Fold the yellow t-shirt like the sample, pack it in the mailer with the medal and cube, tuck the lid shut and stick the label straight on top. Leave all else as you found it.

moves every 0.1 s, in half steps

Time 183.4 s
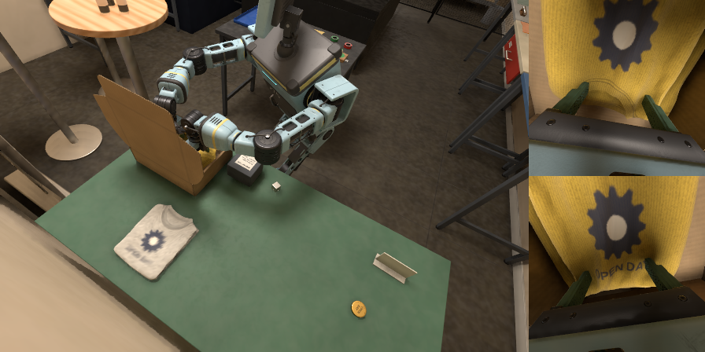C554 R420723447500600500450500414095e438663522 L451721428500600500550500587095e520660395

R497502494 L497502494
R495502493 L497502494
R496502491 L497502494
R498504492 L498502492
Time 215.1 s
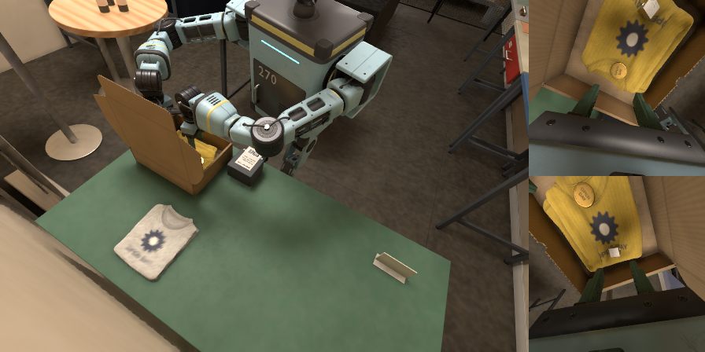C554 R416690439500600500435499424046e416632516 L452690423499600500523500597061e518634381

hold
hold
hold
hold
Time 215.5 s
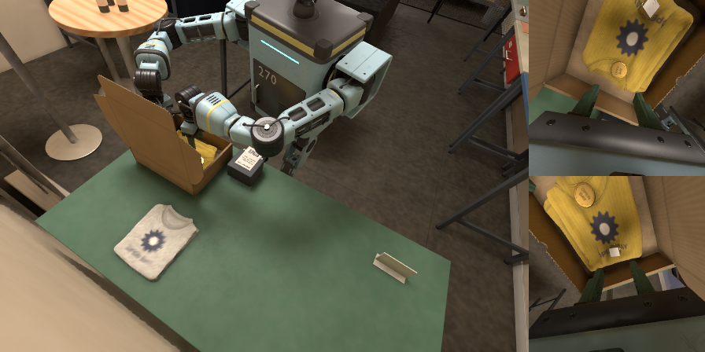C554 R416690439500600500435500424046e416632516 L452690423499600500524500597061e518634381

R499464502502498501500 L509468493502502501497
R497428505502496501503 L520434486502504504493
R491408507499496502500 L528416479501506505500e520458454
R488412509500496500500 L534420478502508504496e524458456
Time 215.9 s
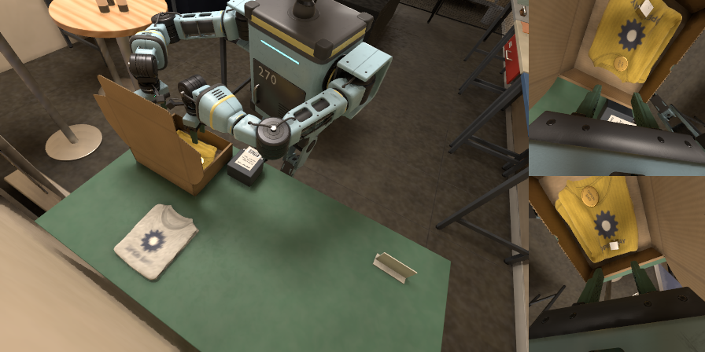C554 R415675440499600500437499422049e415627517 L457676419496600501528500596050e521629375

R479412513501494498500 L534420474502510504500
R471414513499494497500 L535420472502510504500
R461422514499494497500 L538426467502510504500
R454422515499494497500e495462504 L538426462503510506500
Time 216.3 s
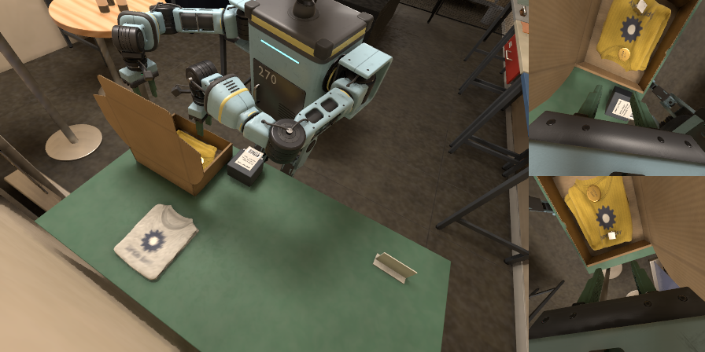C554 R409659443500600499441500420049e414620518 L464661414493600503534499594050e528621365

R447430515500494496500e497464501 L539432458503510506500
R441440514499494495500e499470497 L535440456501510505500
R438446510496494495500e500464496 L530444453501510505500
R439456506496494495500e500464488 L525456454502510504500
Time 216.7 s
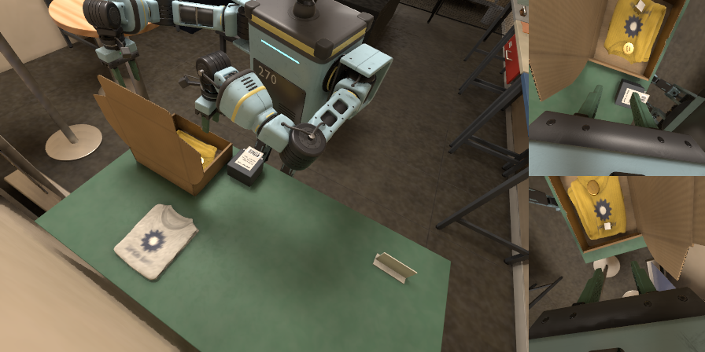C554 R396645445504600498444501417049e414612518 L472647404488599505541500591050e537616356

R441464498497494494500 L518464453502508504500
R445472491497496494500 L512470452502506504500
R451482485496496495500 L504478449501506503500
R458488480496498495500 L496486451501506503500
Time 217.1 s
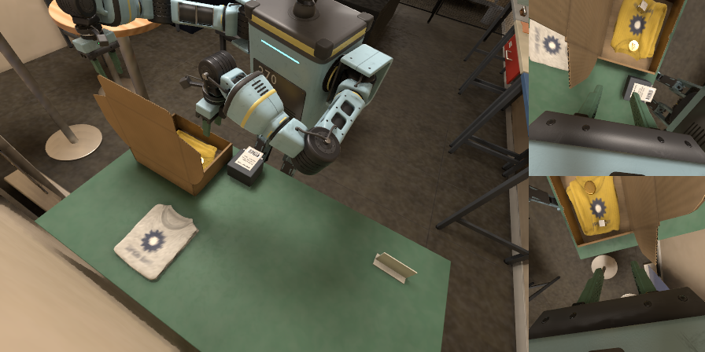C554 R383638443510599495448501415049e414607511 L474640392485599508547500588050e544614352

R461494475498498496500 L491490453501504503500
R466500471497498498500 L487496455501502503500
R471504467495500497500 L484500456501502503500
R474506466496500495500 L481502457501502503500
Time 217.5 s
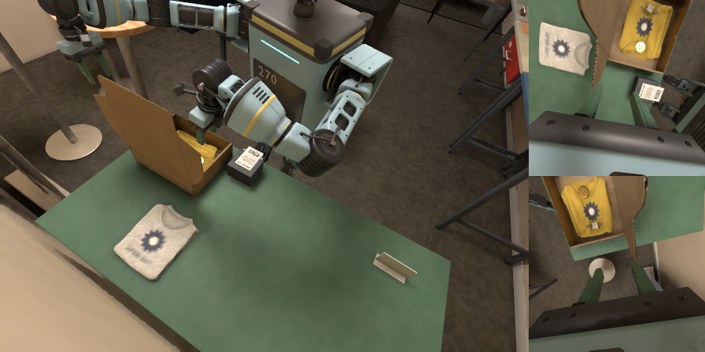C554 R377638438514599492449500414049e415606500 L472640383484598509549500587050e547614350

R475508467498498496500 L480504458501502503500
R477508468498498496500 L480506463
R479506469498500496500 L481506466502502501500
R481506473497500498500 L483504469
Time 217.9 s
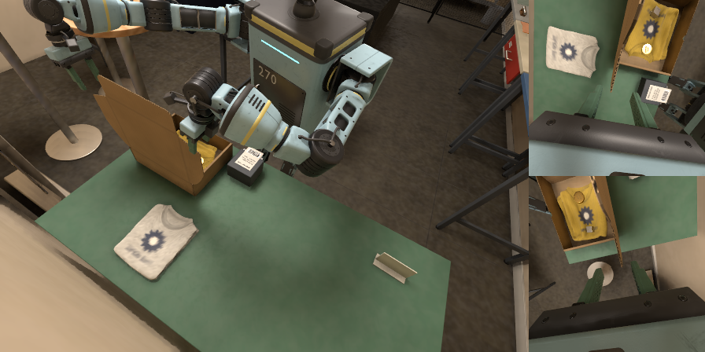C554 R371640430518598490449501414049e419603486 L467641374483598510550500586050e547614350

R490506485 L490502482
L496500495499500502500
hold
L502500501
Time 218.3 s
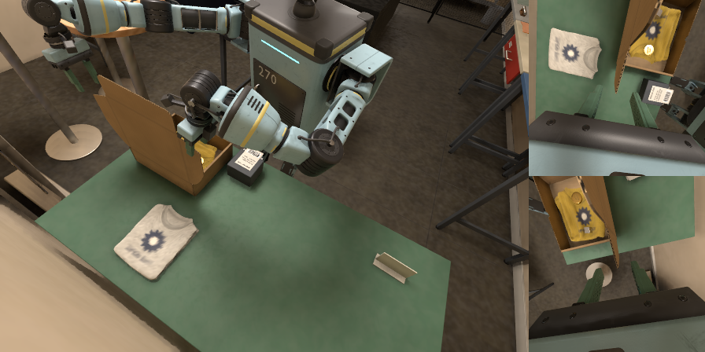C554 R371641429518598489450500414049e421602481 L466641373482598510550500586050e546614351

R499502497500500500495 L500502500500500500494
R502510497 L498510499
R504518498500500500490 L496520502500500500488
R504530500 L495530504
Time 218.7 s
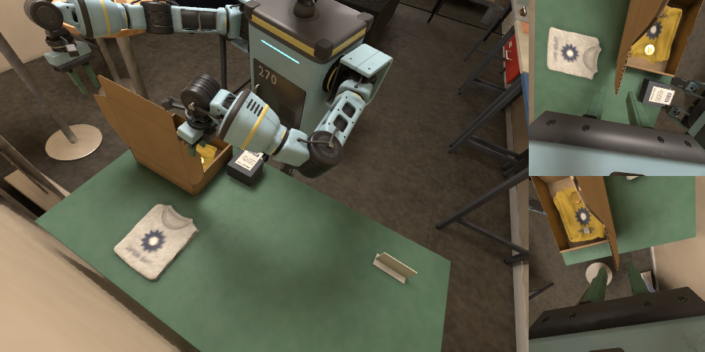C554 R371643428518598489450500414035e420603482 L466644373482598510550500586035e546615351

R506534497500500500491 L494534506500500500491
R507536495 L494536506
R507534495500500500494 L494534506500500500494e501512498
R507530500 L495530504
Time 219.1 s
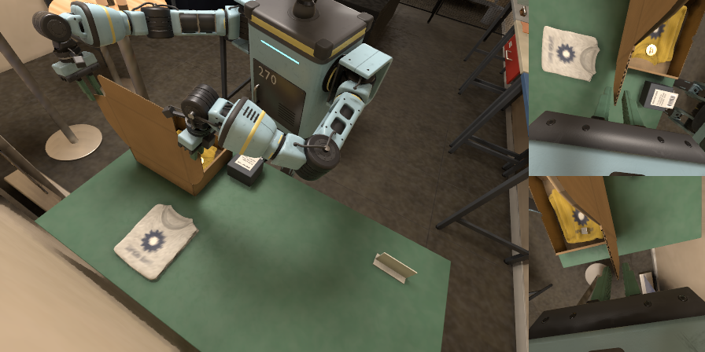C554 R373650428517598490449500414020e418609486 L464650374482598510550500586020e546619351

R505526499 L496524502
R503512499 L499512502
hold
hold
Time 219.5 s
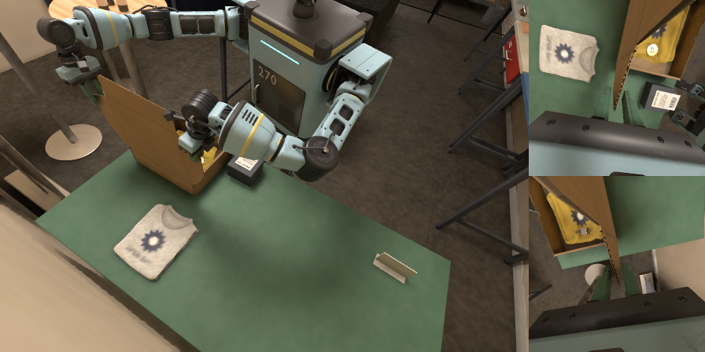C554 R373654428518598489449500414020e417611488 L464654375482598510550500586020e546620351

hold
R500500500501500498495 L498500499500500500495
hold
R500500500500500500495 L500500500500500500495
R500500500 L500500500500500500495
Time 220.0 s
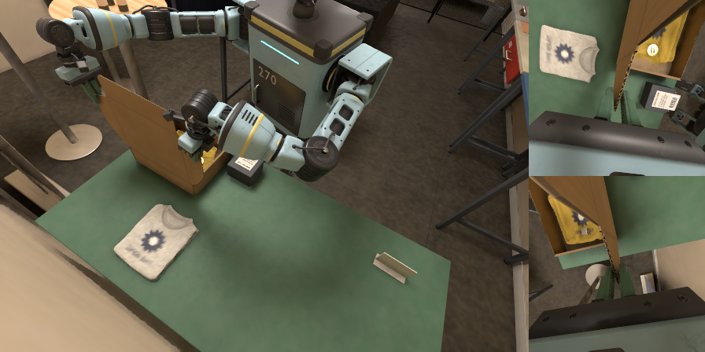C554 R373654428518598490449500414010e418611487 L464654374482598510550500586015e546620351

R500500500500500500497
L500500500500500500497
R500500500500500500497
L500500500500500500497
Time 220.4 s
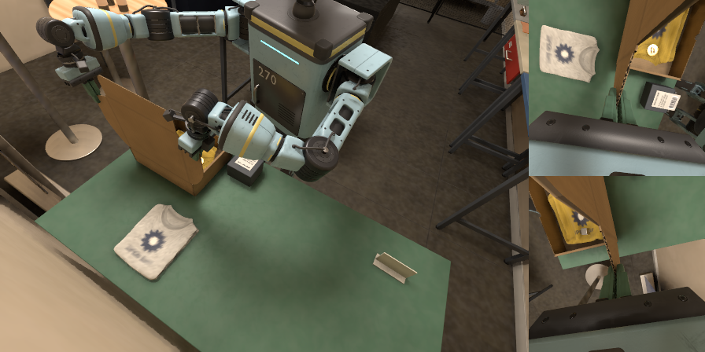C554 R373654428518598490449500414003e418611487 L464654374482598510550500586005e546620351

hold
hold
hold
R500500500500500500504
L500500500500500500504
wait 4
R501500503500508500500e498496515 L502500504500492500500
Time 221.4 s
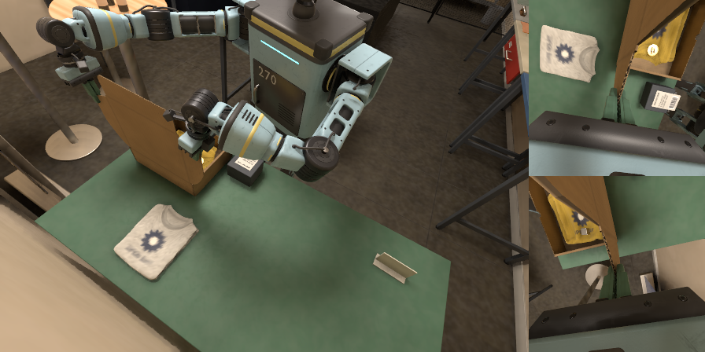C554 R373654428518598490449500414003e418611487 L464654374482598510550500586003e546620351

R503500506500518500500 L504500509500484500500
R506500510500522500500 L505500512500478500500
R507500511500526500500 L505500512500476500500
R508500510500528500500 L504500514502472501500
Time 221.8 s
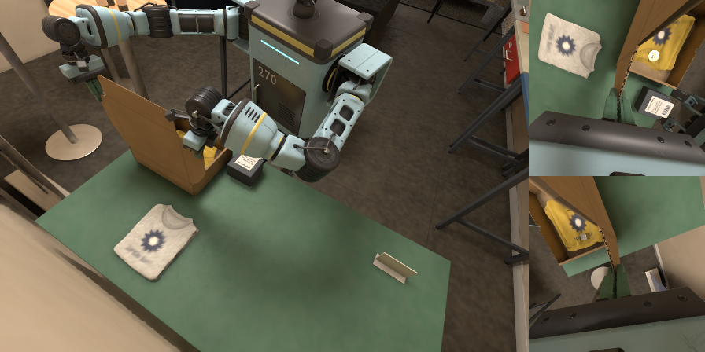C554 R375654430516598487435500424003e416612494 L465654377480598507534501594003e547621351

R508500510500530500500 L504500514502470501500
R510500511500532500500 L503500515500468500500
R513502510500534500500 L503500515500466500500
R513502510500536500500 L502500517500464500500
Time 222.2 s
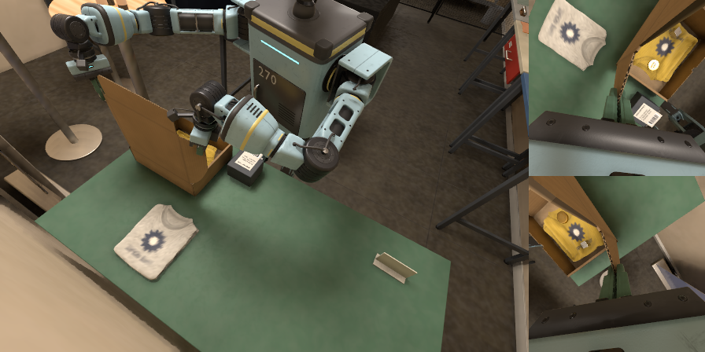C554 R377653432512598483419500442003e414614502 L466654380479598502511500599003e546621351

R514502508500536500500 L500500516500464500500
R514502508500534500500 L500500516500466500500
R513502505500534500500 L498500515501466498500
R513502505500534500500e498498527 L496500514501466498500
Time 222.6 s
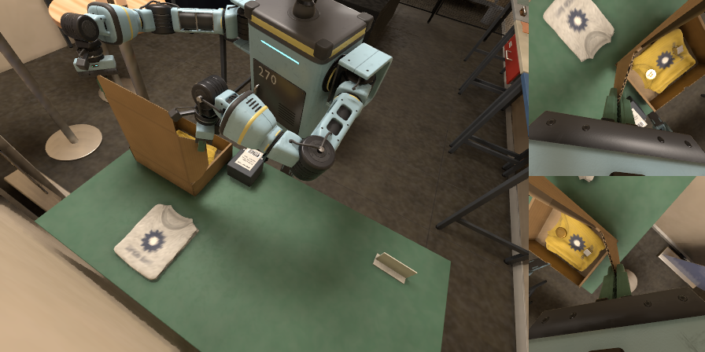C554 R380653433508598481408500461003e414616509 L466654383479598498488500599003e544622352

R511502504498532499500 L496500514500468500500
R512502503498530499500 L497500512498470499500e486490508
R511502502500528500500 L496500511499472497500
R509502501500524500500 L495500509501476498500
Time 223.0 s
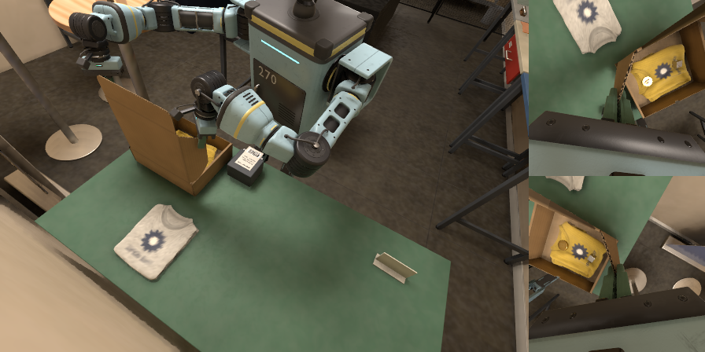C554 R383653434504598480401500484003e414615513 L465654387480598493465500594003e541620354

R508502502499520502500 L496500507500480500500
R504502500499514502500
L500500500498494499500
R498502499500502500500
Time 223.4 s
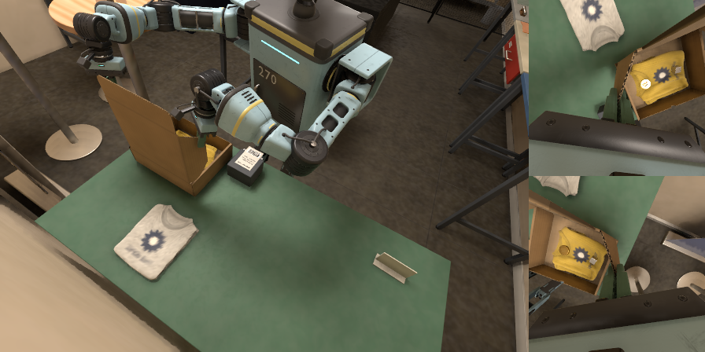C554 R384653435502598480400500491003e414616515 L465654388480598491459500591003e540620355

hold
hold
R500504500500510500500 L499498502501490498500
R504504500498518499500 L497498505499480497500
R507504500497524501500 L496498507499474497500
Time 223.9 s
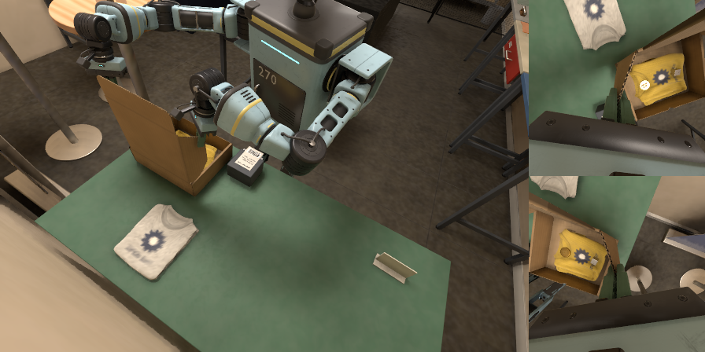C554 R385653435501598480400501497003e414616515 L464654388481598490453500588003e539620356

R510504499497526501500 L495500509499472497500
R510504499500528500500 L494500510499472497504e482484510
R513504498500530500500 L494500510501470498500e483470509
R513504498499532502500 L491498511501466498500e481476512
